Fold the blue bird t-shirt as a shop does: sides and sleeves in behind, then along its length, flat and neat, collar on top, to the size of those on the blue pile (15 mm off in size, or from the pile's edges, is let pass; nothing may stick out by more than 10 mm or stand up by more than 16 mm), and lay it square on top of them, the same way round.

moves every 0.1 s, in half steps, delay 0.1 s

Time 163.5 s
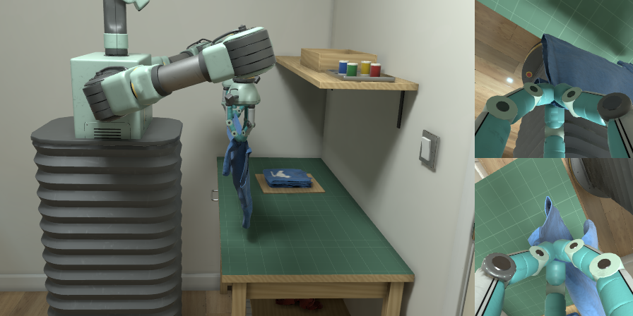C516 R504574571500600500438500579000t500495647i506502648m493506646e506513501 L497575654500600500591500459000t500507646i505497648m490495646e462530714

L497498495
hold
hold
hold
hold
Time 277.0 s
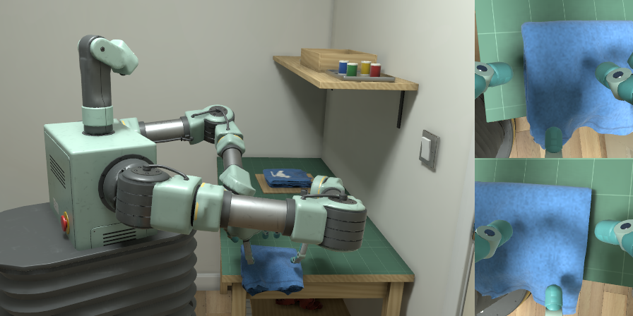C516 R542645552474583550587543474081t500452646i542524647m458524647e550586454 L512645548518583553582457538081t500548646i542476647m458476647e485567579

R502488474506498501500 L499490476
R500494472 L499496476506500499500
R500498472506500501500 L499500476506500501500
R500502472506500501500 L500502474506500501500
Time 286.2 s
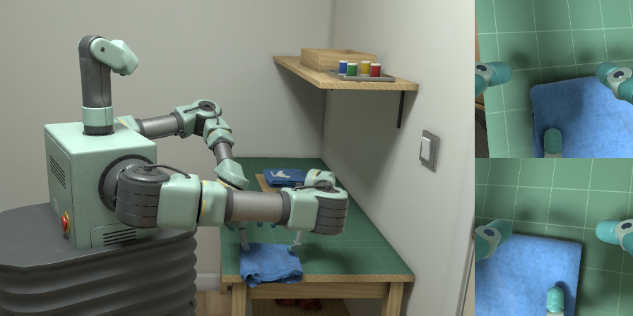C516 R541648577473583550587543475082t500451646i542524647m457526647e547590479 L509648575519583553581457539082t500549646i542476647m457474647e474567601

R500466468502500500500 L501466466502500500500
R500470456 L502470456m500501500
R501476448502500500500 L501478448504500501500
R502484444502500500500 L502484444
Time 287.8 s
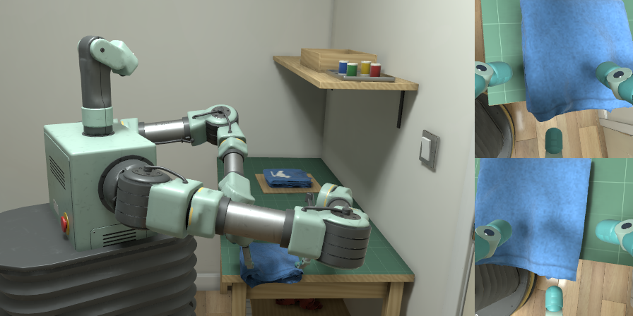C516 R544646543473578557586546478081t500451646i542524647m458525647e548589441 L512646541518578560582454535081t500549646i542476647m458476647e489567566

R498524482 L498524482502500498500
R498518488 L498518488
R497510494 L499508494
L496504497500500500500
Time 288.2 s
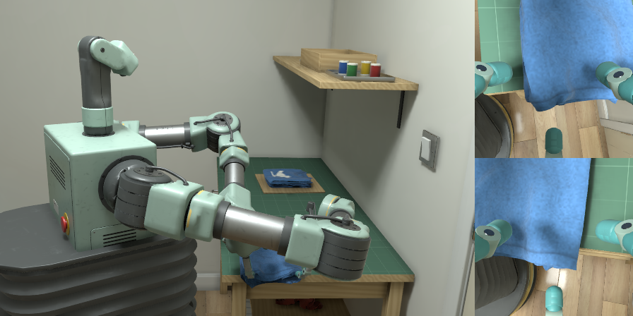C516 R544650541473577558586546479081t500451646i542524647m458525647e547592439 L512650538518577561582453534081t500549646i542476647m458476647e490570562

hold
hold
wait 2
R498502502 L498502500
R498506502 L498506502
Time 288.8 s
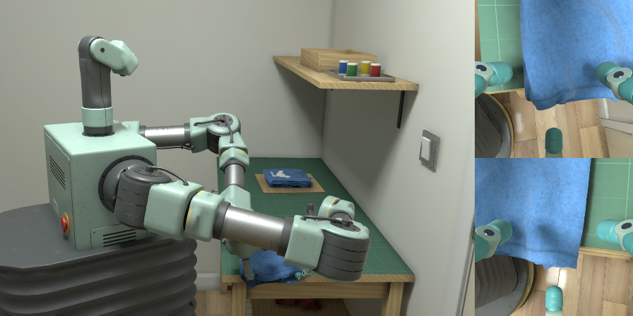C516 R544650540473577558586546479081t500451646i542524647m458525647e547592439 L512650538518577561582454534081t500549646i542476647m458476647e490571562

R496510501 L498512502
R496512499 L498512502
R494512499 L498512500
R496512499 L498510500
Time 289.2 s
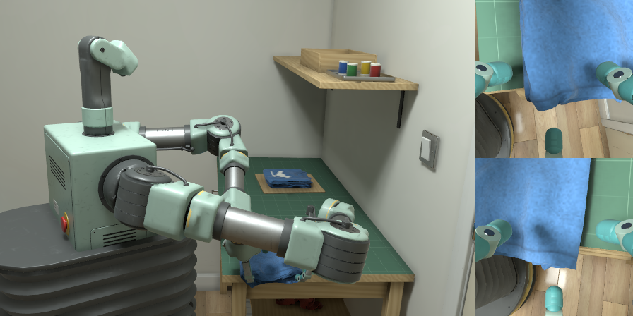C516 R544653540473577558586546479081t500451646i542524647m458525647e547593439 L512653538518577561582454534081t500549646i542476647m458476647e490573562

R496512501 L498512500
R496512501 L498512502
R496512501 L498512502
R496512501 L498512502
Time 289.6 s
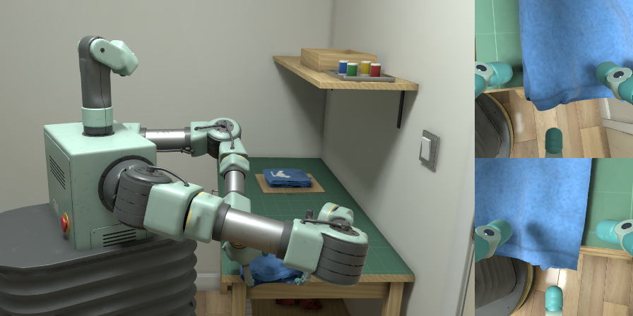C516 R544655541473577557586546479081t500451646i542524647m458525647e547595439 L512655538518577561582454534081t500549646i542476647m458476647e490575562

R498512502 L498512502
R496512501 L498512502
R498512500 L498512502
R496512499 L498512502
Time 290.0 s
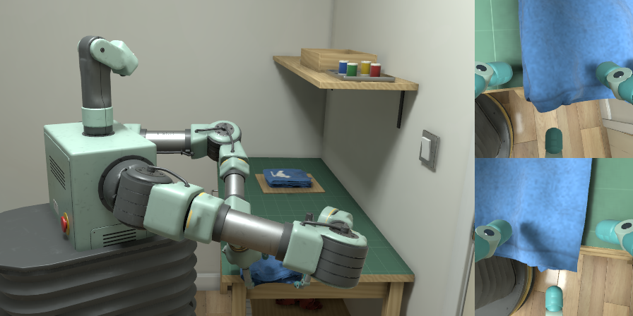C516 R544658541473577557586546479081t500451646i542524647m458525647e547596440 L512658538518577561582454534081t500549646i542476647m458476647e490576561

R498510502 L498512502
R495510503 L497512504
R497510504 L497510504
R495512503 L497510506
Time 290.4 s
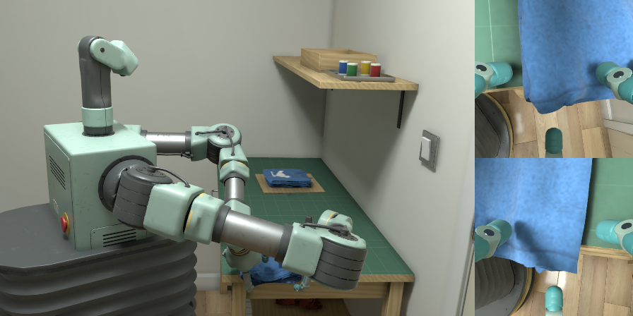C516 R544660541473577557586546479081t500451646i542524647m458525647e547597440 L512660538518577561582454534081t500549646i542476647m458476647e490578561

R497510506 L497510506
R497510508 L497510508
R497508510 L497508510
R496508512 L496508512
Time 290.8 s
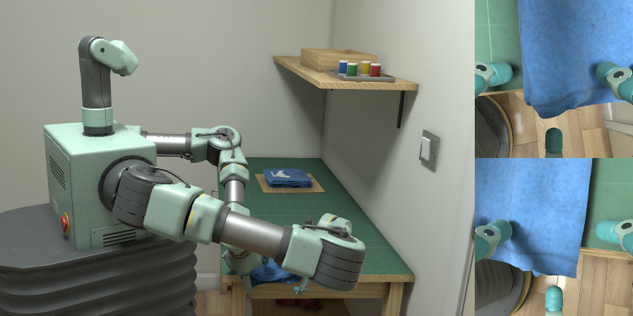C516 R544662542473577558586546479081t500451646i542524647m458525647e546599441 L512662540518577561582454534081t500549646i542476647m458476647e490580562

R494506511 L496508512
R496504514 L496506512
R496500514 L496502512
R496500514 L496498514
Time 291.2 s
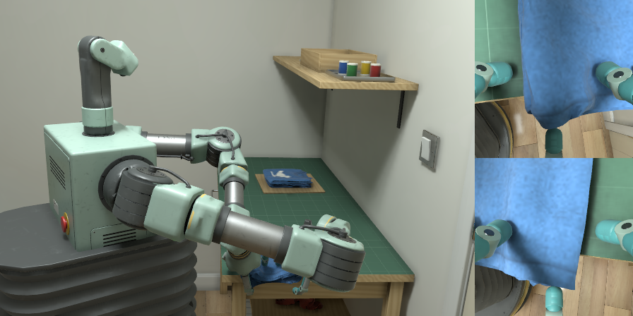C516 R543664544473577557586546479081t500451646i542524647m458525647e547600444 L512664542518577561582454534081t500549646i542476647m458476647e490581564

R496498514 L496498516
R496496516 L498496516
R496496516 L498496516
R496496516 L498496516
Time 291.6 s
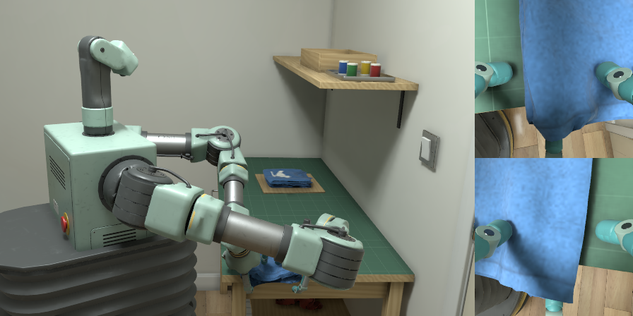C516 R543664547473577557586546479081t500451646i542524647m458525647e547600446 L512663544518577561582454534081t500549646i542476647m458476647e490580566

R496496514 L496496514
R496494514 L496496514
R496490512 L497492510
R497488508 L497490508
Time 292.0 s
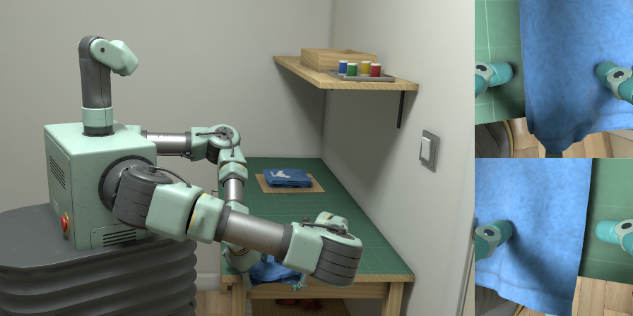C516 R543663549473577557586546479081t500451646i542524647m458525647e547600448 L512663546518577561582454534081t500549646i542476647m458476647e489580568

R497486506 L497486506
R497484504 L497484504
R496482501 L497482504
R496482501 L496482501
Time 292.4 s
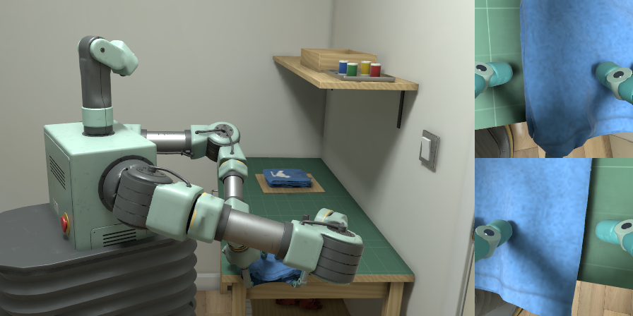C516 R543661550473577557586546479081t500451646i542524647m458525647e547599449 L512661547518577561582454534081t500549646i542476647m458476647e489578569

R496484501 L496484501
R498484502 L496484501
R498484502 L498486502
L498488502
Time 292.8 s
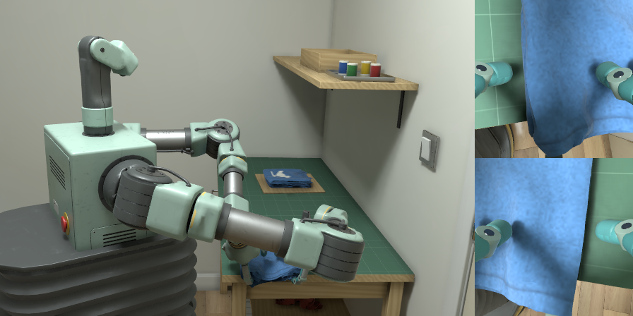C516 R543659550473577558586546479081t500451646i542524647m458525647e548598448 L512659547518577561582454534081t500549646i542476647m458476647e489576569

hold
hold
R498496500
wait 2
Rt500505500i496497500m504497500 Lt500495500i496503500m504502500
hold
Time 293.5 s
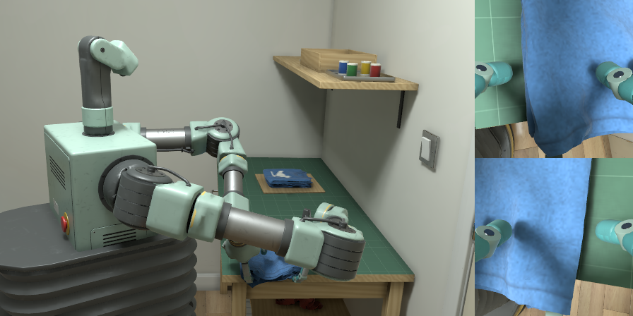C516 R543658550473577558586546479080t500452646i542524647m458524647e548597448 L512658547518577561582454534080t500548646i541476647m458476647e489575569

Rt500505500m504497500 Lt500495500i496503500m504503500
Rt500505500i495498500m504497500 Lt500495500i495502500m504503500
Rt500505500i495498500m505497500 Lt500495500i495502500m504503500
Rt500505500i495498500 Lt500495500i495502500m505502500
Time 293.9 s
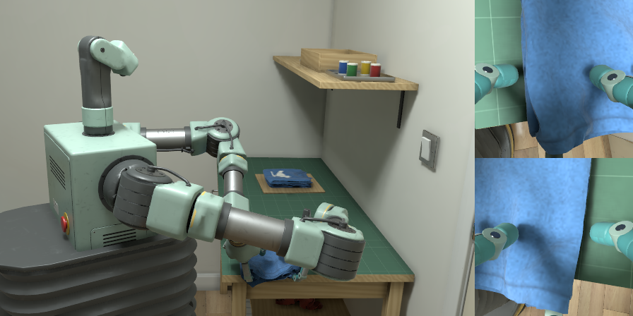C516 R543658550473577558586546479068t500459647i536521647m463521647e548597448 L512658547518577561582454534067t500541647i536479647m463479647e489575569

Rt500505500i495497500m505497500 Lt500495500i495503500m505502500
Rt500505500i495497500m505497500 Lt500495500i495503500m505502500
Rt500505500i495497500m505497500 Lt500495500i495503500m504503500
Rt500505500i495497500m505497500 Lt500495500i495503500m505503500
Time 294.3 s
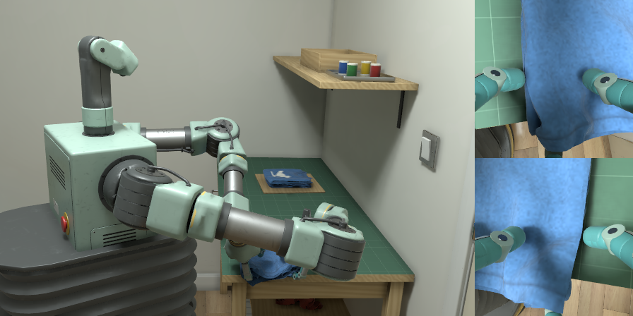C516 R543658550473577558586546479055t500465646i531518647m469518647e548597448 L512658547518577561582454534055t500535647i530482647m468481647e489575569

Rt500505500i495497500m505497500 Lt500495500i495503500m505503500
Rt500505500i495497500m502499500 Lt500495500i495503500m505503500
Rt500505500i495497499m501500499 Lt500495500i495503500m505503500
R496496501t500505500i495497500 Lt500495500i495503500m505503500
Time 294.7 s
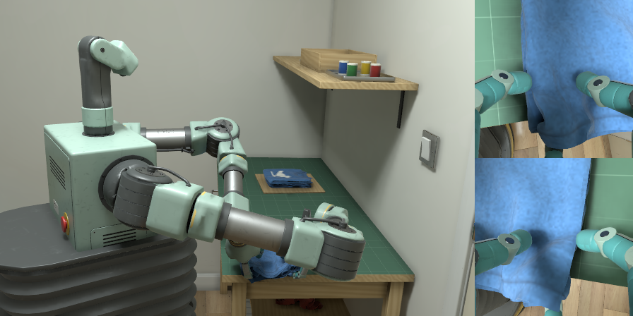C516 R543658550473577557586546479045t500471646i525515647m470517647e548597448 L512658547518577561582454534043t500529646i525485647m473485647e489575569

Rt500505500i496497500 Lt500495500i495503500m505503500
Rt500505500i496497500 Lt500495500i495503500m505503500
Rt500505500i496497500 Lt500495500i495503500m505503500
Rt500505500i495497500 Lt500495500i495503500m505503500
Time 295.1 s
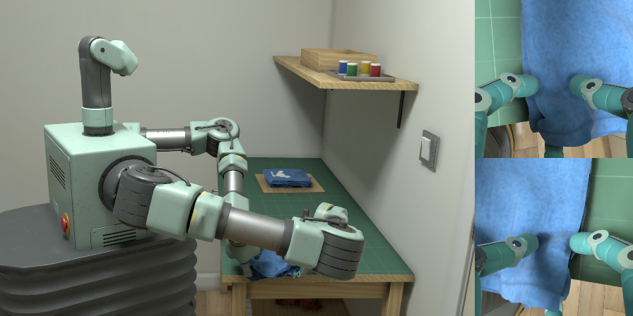C516 R543658550473577558586546479037t500477646i520511647m471517646e548597448 L512658547518577561582454534030t500523646i519489647m479488647e489575569

Rt500505500i496498500 Lt500495500i495503500m505503500
Rt500505500i495498500 Lt500495500i495503499m505503499
Rt500505500i495497500 Lt500495500i495503499m505503499
Rt500505500i495497500 Lt500495500i495503500m505503500
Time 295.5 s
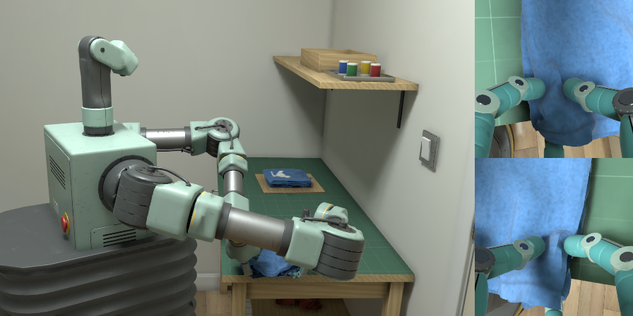C516 R543658550473577558586546479028t500484646i514508647m471517646e548597448 L512658547518577561582454534017t500516647i513492646m485491646e489575569

Rt500505500i495497500 Lt500495500i496503500m504502500
Rt500505500i495497499 Lt500495500i496503500m504502500
Rt500505500i495497499 Lt500495500i495503500m505503500
Rt500505500i495497500 Lt500495500i495503500m505503500
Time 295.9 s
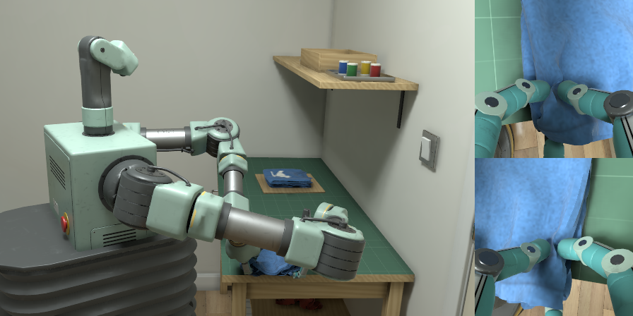C516 R543658550473577558586546479021t500489647i510506646m471517646e548597448 L512658547518577561582454534009t500512647i510494647m488493647e489575569

Rt500505500 Lt500494499i494503499m505503499
Rt500505500i495497500 Lt500493499i493504499m507504499
Rt500506499i494496499 Lt500493499i492504499
Rt500508499i493495499 Lt500494497i493504496m507504496
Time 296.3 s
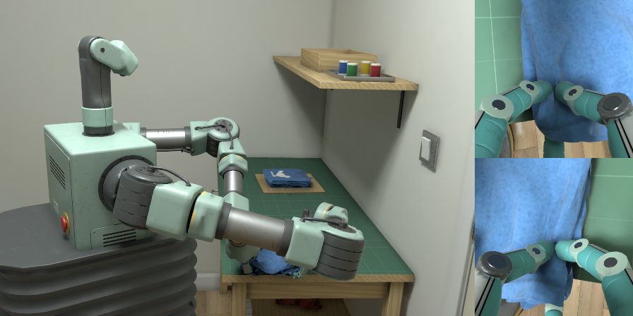C516 R543658550473577558586546479018t500492648i508506649m471517646e548597448 L512658547518577561582454534005t500510649i508495650m489494649e489575569

Rt500504498i495496497m501499500 Lt500487493i484510490m516509491
Rt500511494i488491492m509495498 Lt500481489i477514483m523513485
Rt500517490i480487486m517490494 Lt500479489i475515483m525514484
Rt500520489i476484483m520488492
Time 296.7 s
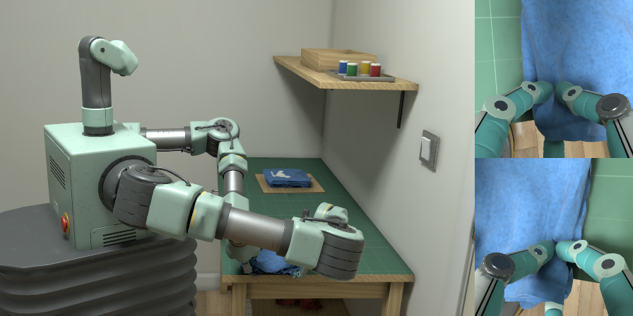C516 R543658550473577558586546479012t500494648i507507649m478513645e548597448 L512658547518577561582454534004t500509648i507496649m490494648e489575569

Rt500519489i477484483
Rm509495496 Li475515482
Rt500519489i477482483
R498498498 L498498498
hold
R497498495
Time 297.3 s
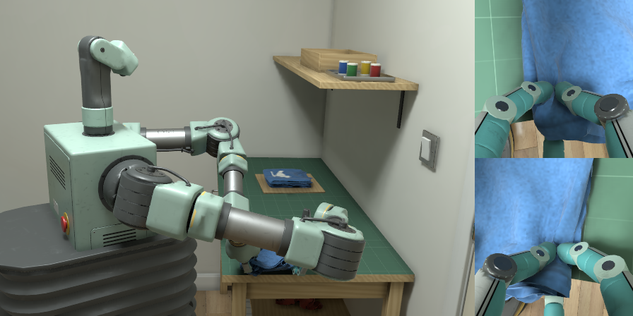C516 R543658550473577558586546479006t500495648i506508648m484510643e548597448 L512658547518577561582454534003t500509648i507495649m490494649e489576569

L496498497
R496498497 L497498495
R498498498
R499498496 L499498496
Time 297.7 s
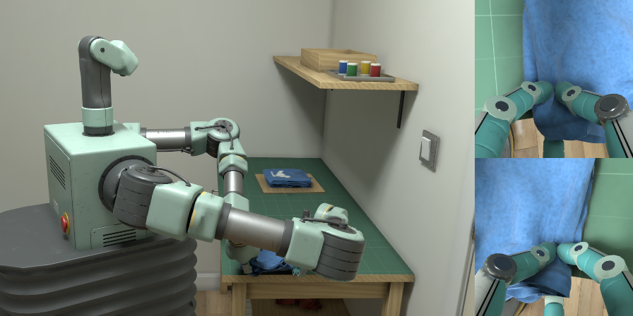C516 R543658549473577558586546479006t500495648i506508648m484510643e548597448 L512658546518577561582454534003t500509648i507495649m490494649e489576569

hold
L498498498
R496498497 L498498498
L497498495
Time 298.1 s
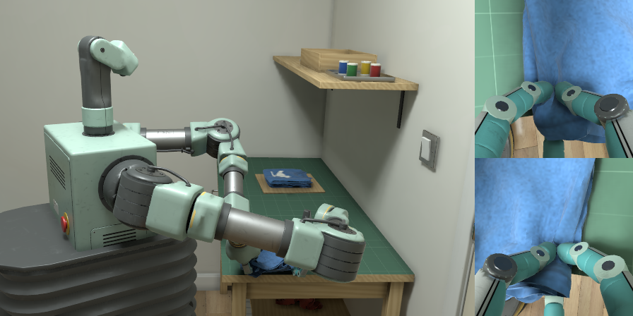C516 R543658549473577558586546479006t500495648i506508648m484510643e548597447 L512658546518577561582454534003t500509648i507495649m490494649e489576568

R497498495
L497498495
R499496496
L498498498
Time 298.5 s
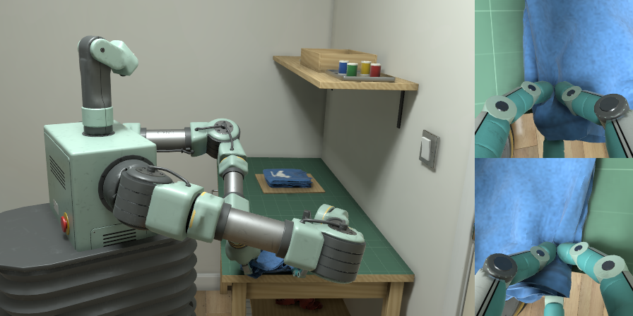C516 R543658548473577558586546479006t500495648i506508648m484510643e548597446 L512658545518577561582454534003t500509648i507495649m490494649e489576568

R499498496 L498498498
hold
R497498495 L499498496
hold
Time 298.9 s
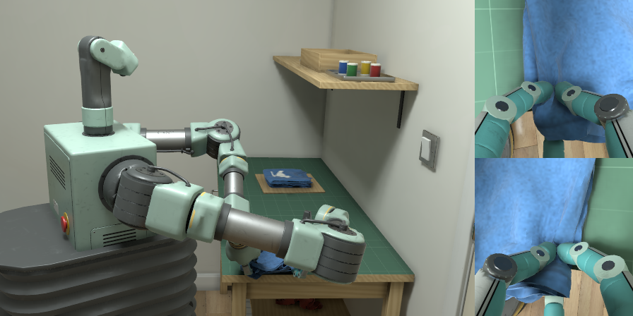C516 R543659547473577558586546479006t500495648i506508648m484510643e547597446 L512658545518577561582454534003t500509648i507495649m490494649e489576567

R497498495 L497498495
hold
R498498498 L496498497
hold
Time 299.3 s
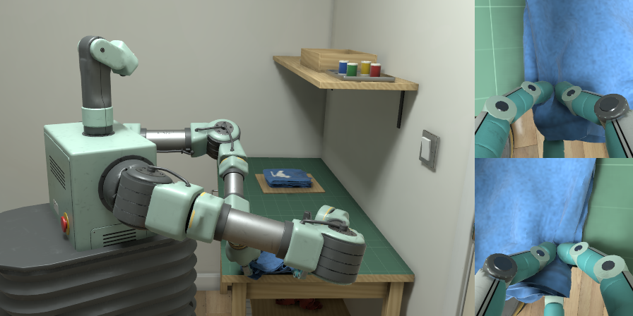C516 R543659547473577558586546479006t500495648i506508648m484510643e547597445 L512658544518577561582454534003t500509648i507495649m490494649e489576567

L498498500
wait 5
R496492499 L498492500
R498486500496500497500 L498486502496500499500
R498476502492500499500 L498478502492500499500
R497470504490500499500 L497470504490500499500
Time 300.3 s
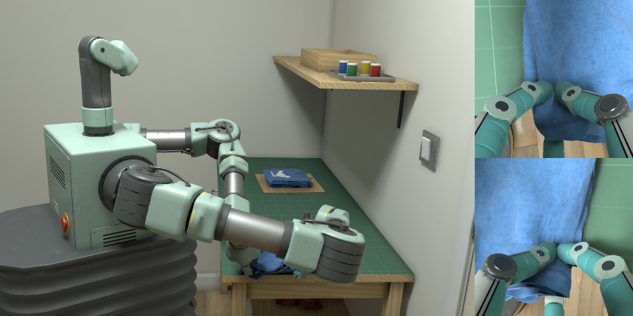C516 R543658547473578557586546479006t500495648i506508648m484510643e548596446 L512657544518578561582454535003t500509648i507495649m490494649e489575568

R497466506488500498500 L497464506488500498500e491488537
R497462506486500498500 L497462506488500498500
R497458508486500498500 L495462507486500500500
R497460510486500498500 L495462507486500500500
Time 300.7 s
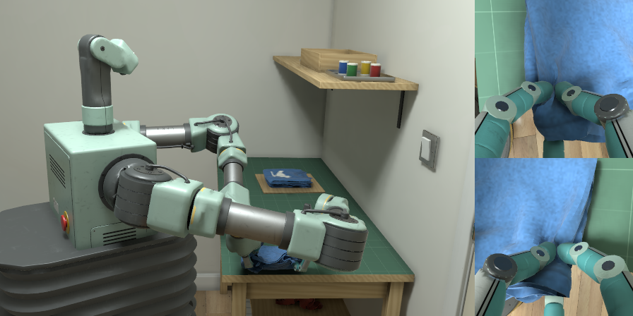C516 R544652547474582551587543476006t500495648i506508648m484510643e549590449 L512652545519581555581456538003t500509648i507495649m490494649e487572574

R497460510484500498500 L497458510484500500500
R496458512482500500500 L496458512482500498500
R496456516480500499500 L496458516482500498500
R498456518480500499500 L495458520482500498500
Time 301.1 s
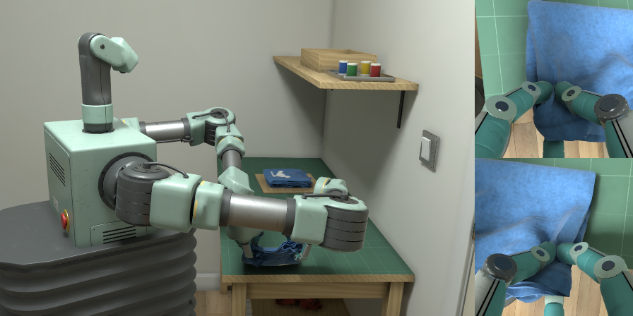C516 R543646549474586543587540472006t500495648i506508648m484510643e550583455 L512646546519586547581459542003t500509648i507495649m490494649e484569583

R495454520480500497500 L497456522482500498500
R497454522480500497500 L497456522480500499500
R495454524482500498500 L497456524482500500500
R495458524482500498500 L497458524482500498500
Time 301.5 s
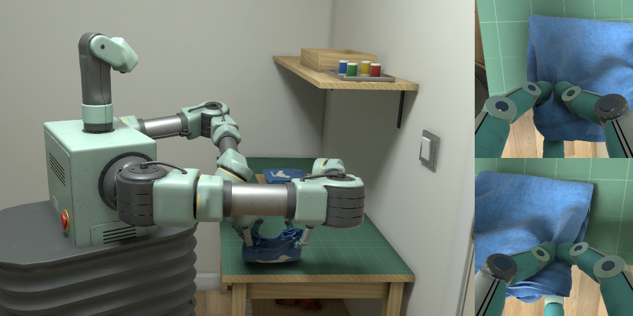C516 R543639552475591533587536467006t500495648i506508648m484510643e550575464 L512639549520591537581464546003t500509648i507495649m490494649e479566593

R495464522486500498500 L495464522486500498500
R496472516488500498500 L496472516488500498500
R497482510 L497482510
hold
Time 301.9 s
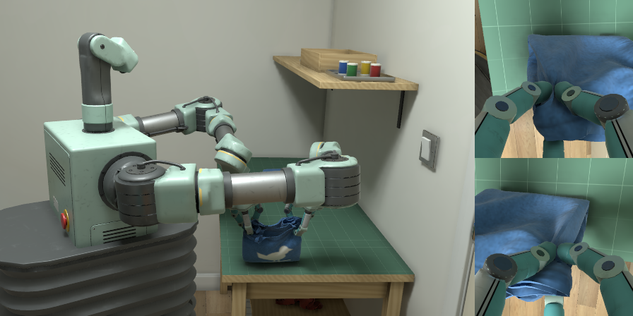C516 R543633555476594525588532464006t500495648i505508648m484510643e549570471 L511633552521593529581467549003t500508648i507495649m490494649e475564600

hold
hold
hold
hold
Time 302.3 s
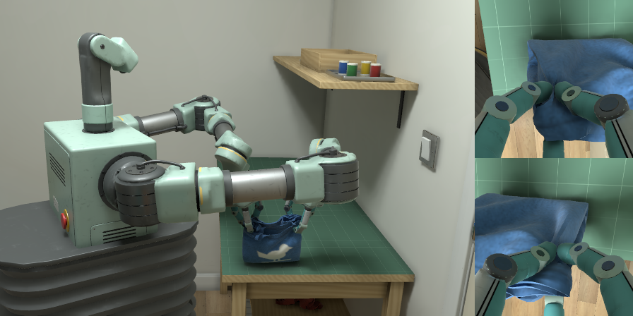C516 R543633555476594525588532464006t500495648i505508648m484510643e549570471 L512633553521594529581467549003t500508648i507495649m490494649e474564600

R496494501 L496494501498502500500
R498488502498502500500 L495488503
R497480504494502499500 L495480507494504499500
R497474506492504499500 L497474510494504499500
R495468507492506499500 L496470514492506499500
